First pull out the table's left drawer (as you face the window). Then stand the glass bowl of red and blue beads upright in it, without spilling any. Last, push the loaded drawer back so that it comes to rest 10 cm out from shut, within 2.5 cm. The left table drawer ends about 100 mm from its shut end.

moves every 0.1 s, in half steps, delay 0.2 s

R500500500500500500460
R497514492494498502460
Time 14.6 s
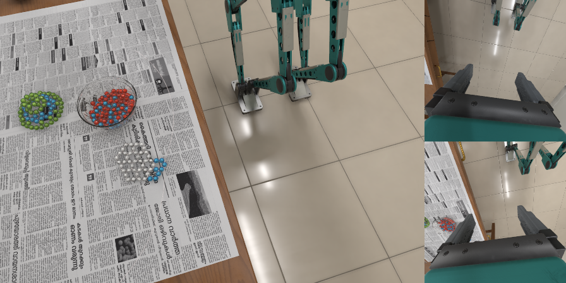C566 R512577371500600500596500527094e462522425 L588553365500600500596500527094e647511408

R491534482489492504460
R487556471481488505460
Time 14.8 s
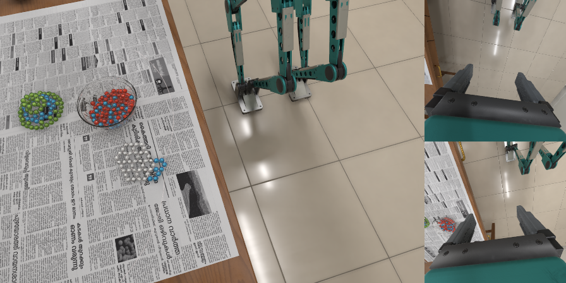C566 R511578370499600499596501527082e462522425 L588553365500600500596500527094e647511408

R487574458473486508463
R488582449470486511500
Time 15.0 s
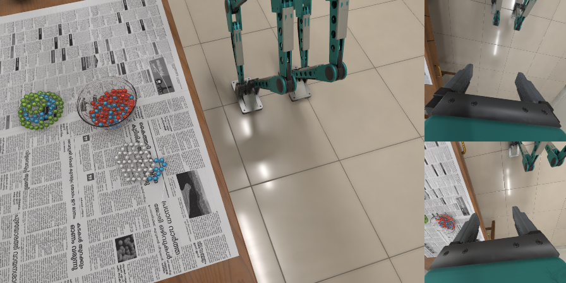C566 R510584367498600492595505531064e460525425 L588553365500600500596500527094e647511408

R492582443469486514500
R495580440469488516500
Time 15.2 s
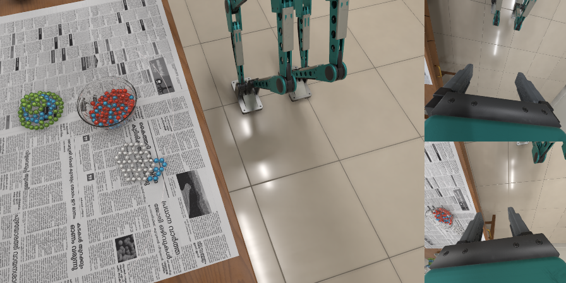C566 R508594362494598480593513536046e460529423 L588553365500600500596500527094e647511408

R500578436470488517500
R505564443474490516500
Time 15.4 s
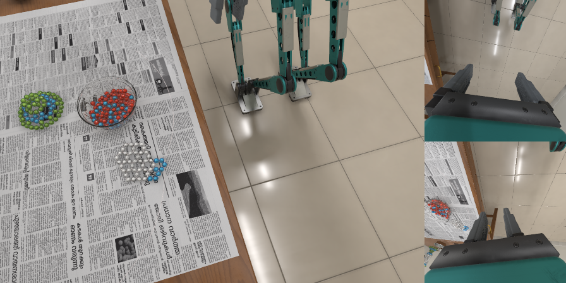C566 R508603355490595469590522538036e459534419 L588553365500600500596500527094e647511408

R502544459481496511500e498664488 Le500500500
R499530468484500510500e509636497
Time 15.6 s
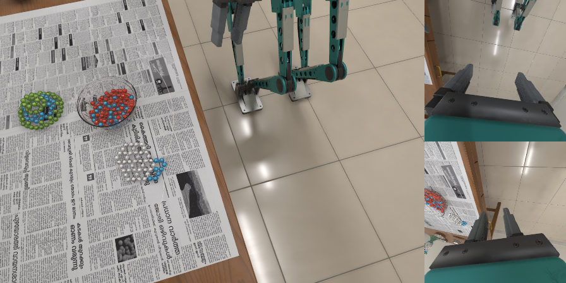C566 R508611348485590458586533539036e458549415 L588553365500600500596500527094e647511408

R503524469486498509500e517596494
R504528471488498509500
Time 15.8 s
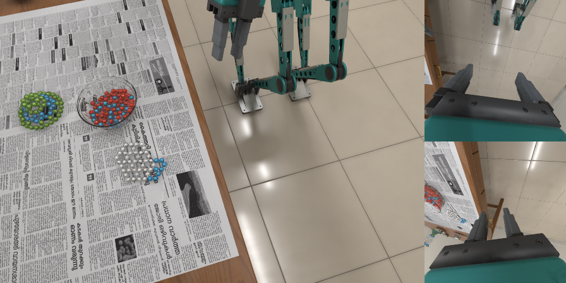C566 R508613345483587454585537538036e459565414 L588553365500600500596500527094e647511408

R506538457483496513500
R509550439477496519500
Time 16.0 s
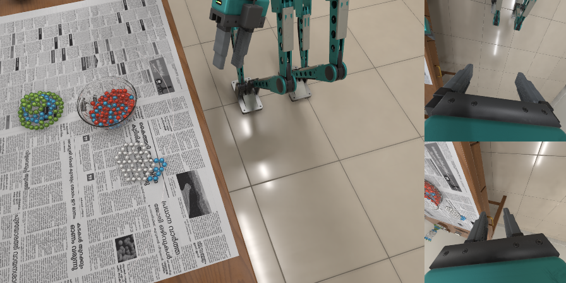C566 R509617342480585450583541537036e461573414 L588553365500600500596500527094e647511408

R516554428475494524500
R517552424474494527500
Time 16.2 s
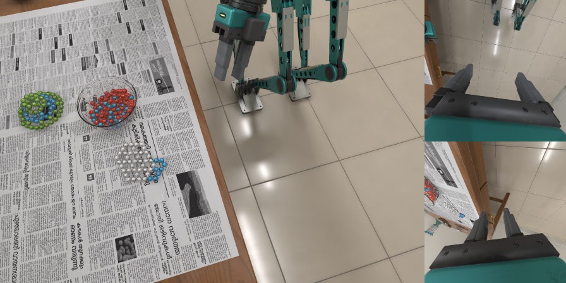C566 R510624333474577441578552534036e465582412 L588553365500600500596500527094e647511408

R517548424474496527500
R517544425476496528500
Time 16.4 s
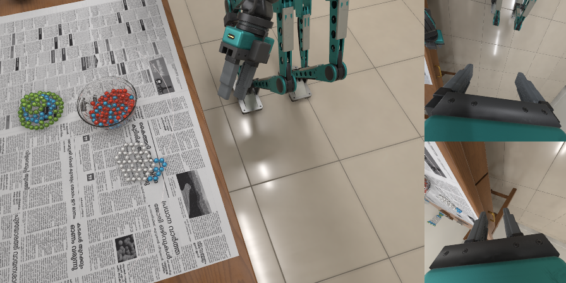C566 R512629325468567434571563530036e471591409 L588553365500600500596500527094e647511408

R517538424479496529500
R514534422479496529500
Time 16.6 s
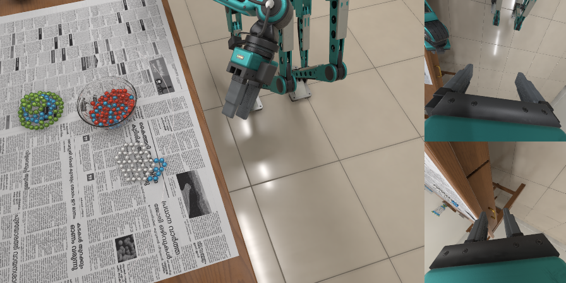C566 R514634316462558428563573525036e478598406 L588553365500600500596500527094e647511408

R510532424479496529500
R507530425481496530500
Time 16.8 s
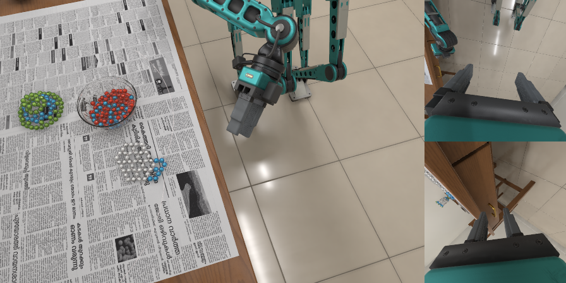C566 R515637310458550424556580521036e485602402 L588553365500600500596500527094e647511408

R500526425482496532500
R494520426484498532500
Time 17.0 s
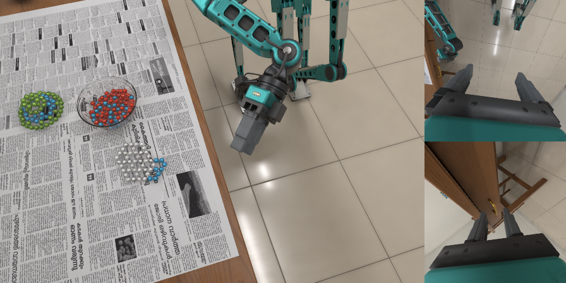C566 R516640301454539420546587516036e493605398 L588553365500600500596500527094e647511408

R487516435488498526500
R481512447494498517500
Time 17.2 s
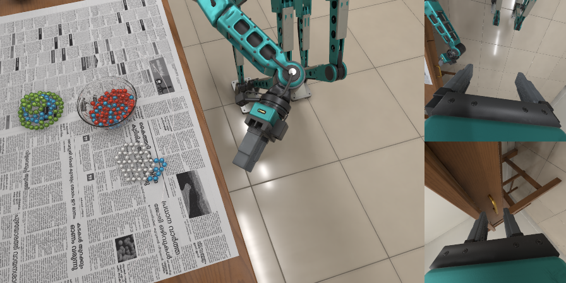C566 R515643291450526417532594510036e500607394 L588553365500600500596500527094e647511408

R484508468496498508500
R491504488
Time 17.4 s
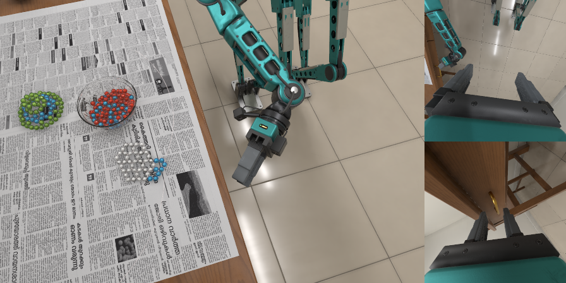C566 R513644286449521416527596508036e505606391 L588553365500600500596500527094e647511408

R496502500500500500500
hold
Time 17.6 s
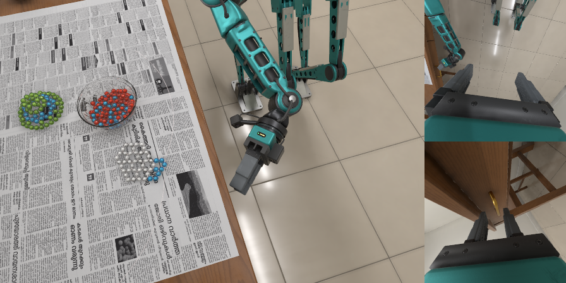C566 R513644285450521416527596508036e506606390 L588553365500600500596500527094e647511408

hold
hold
hold
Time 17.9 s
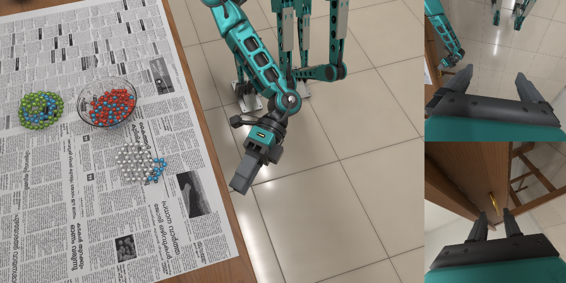C566 R513644285449521416527596508036e506606390 L588553365500600500596500527094e647511408

R497502499
hold
hold
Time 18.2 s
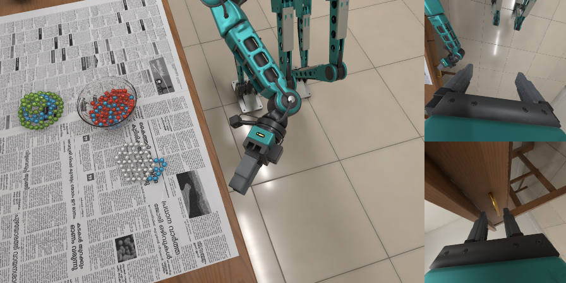C566 R512645285449521416527596508036e506606390 L588553365500600500596500527094e647511408

R493504488500500500492
R485510476
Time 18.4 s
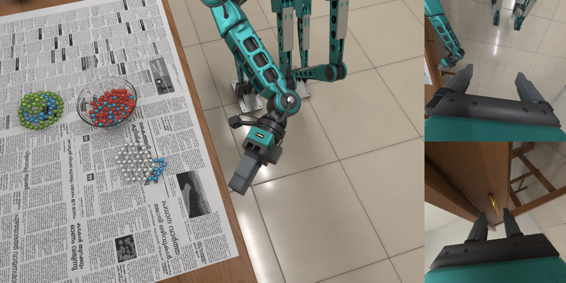C566 R512645285449521416527596508036e506606390 L588553365500600500596500527094e647511408

R481514471
R480512469
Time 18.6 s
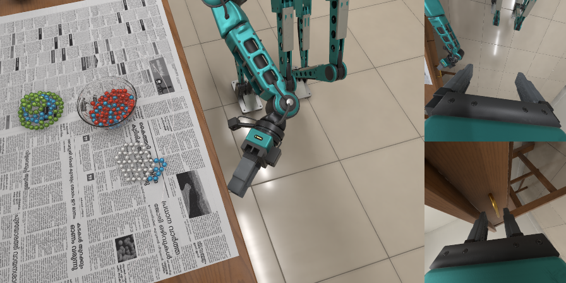C566 R511646282449520416526596508035e508605389 L588553365500600500596500527094e647511408

R481510471
R486508473
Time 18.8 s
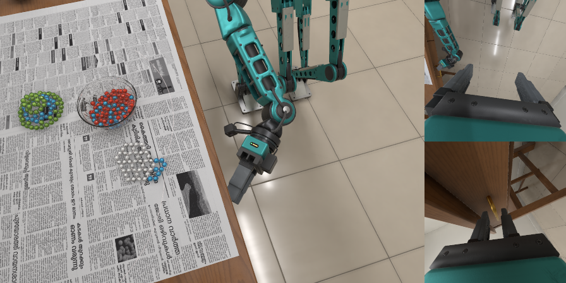C566 R508647278449520416526596507028e511604386 L588553365500600500596500527094e647511408

R492504484
hold
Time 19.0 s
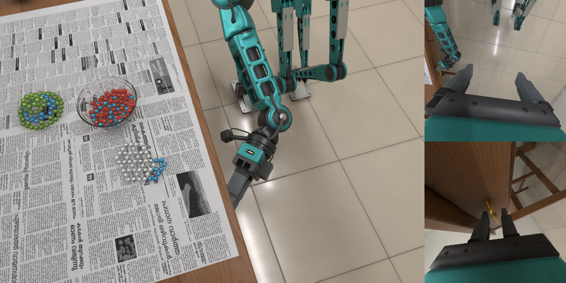C566 R506648275449520416526596508028e514603384 L588553365500600500596500527094e647511408

hold
R498500501500500500472
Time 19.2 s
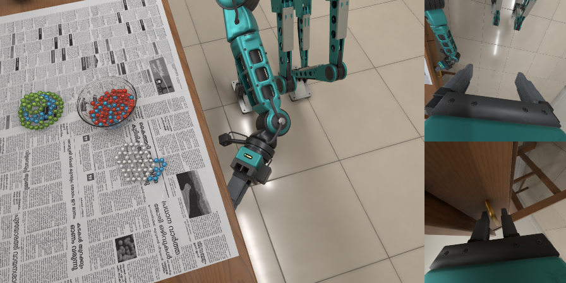C566 R506648275449521416527596508028e515603384 L588553365500600500596500527094e647511408

R498500501
hold
hold
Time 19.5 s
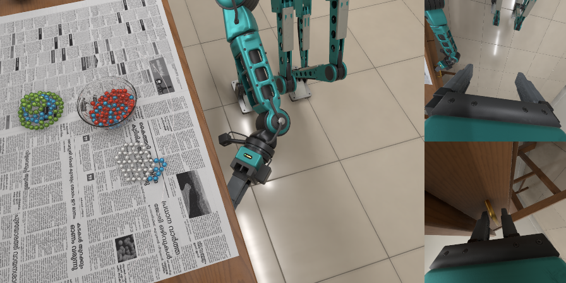C566 R506648275449520416526596508026e515603384 L588553365500600500596500527094e647511408

hold
hold
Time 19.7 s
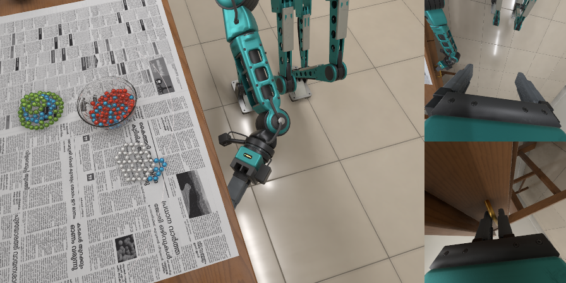C566 R506648275449520416526596507011e515603384 L588553365500600500596500527094e647511408

hold
hold
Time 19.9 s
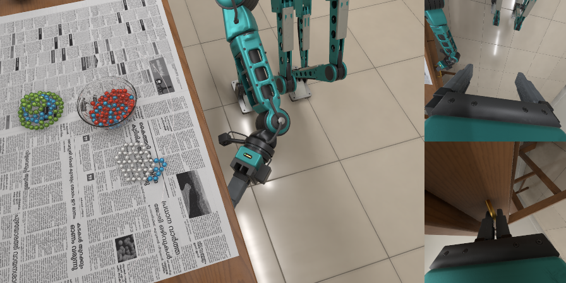C566 R506648275449520416526596507011e515603384 L588553365500600500596500527094e647511408

R521504505
R543504512
R573504520
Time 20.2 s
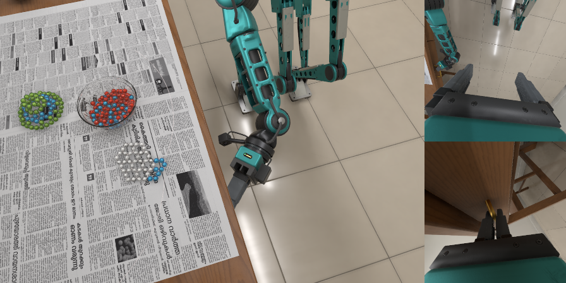C566 R507648276449520416526596508010e515603384 L588553365500600500596500527094e647511408

R591504526
R600504529
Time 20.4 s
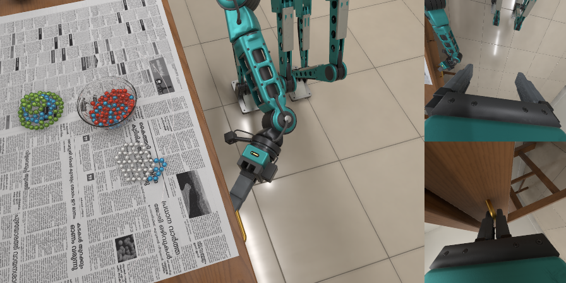C566 R516648278449520417526596508010e517604384 L588553365500600500596500527094e647511408

R600504529e541510502
R602504528
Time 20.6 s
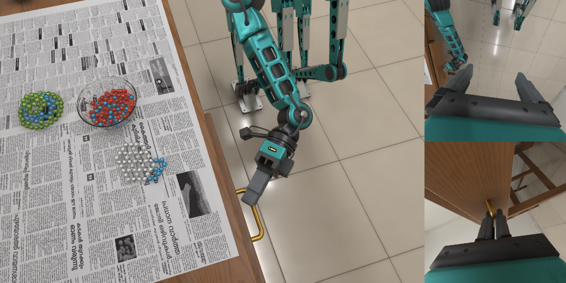C566 R526648281449520417526596508010e521606385 L588553365500600500596500527094e647511408

R600504529
R602504528
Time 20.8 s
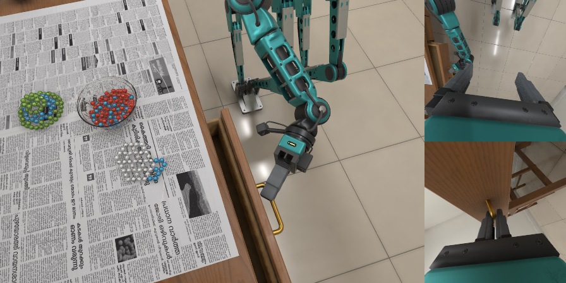C566 R534648283449520417526596508010e525606385 L588553365500600500596500527094e647511408

R600504529
R600504529
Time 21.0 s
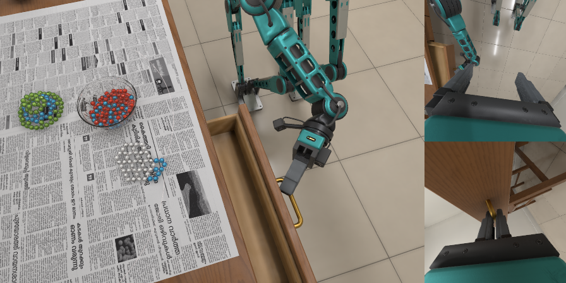C566 R547648287449520417525596508010e532607386 L588553365500600500596500527094e647511408

R593502527
R577502523
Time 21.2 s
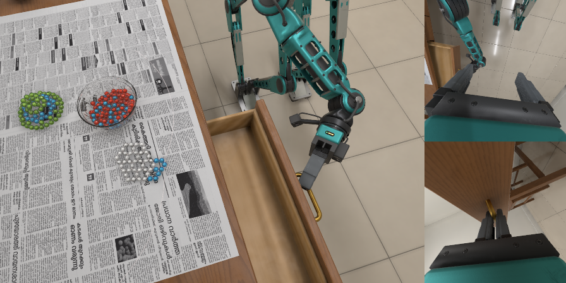C566 R554648289449520417525596508010e539607386 L588553365500600500596500527094e647511408

R556502518
R531502510
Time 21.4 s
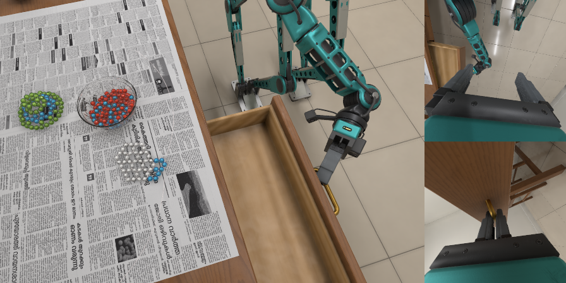C566 R562648291449520417526596508010e546606387 L588553365500600500596500527094e647511408

R515502505
hold
